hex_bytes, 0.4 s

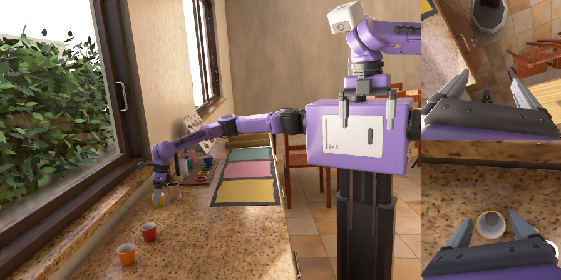R -282 501 1167, -26 97 -2, -9 0 100, 80. L 382 168 731, 0 100 0, 78 0 -63, 94. Base. Camera 543, -2 23 97, 99 10 0

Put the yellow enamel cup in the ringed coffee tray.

7F9809803800800800317800800800800800800000800800800
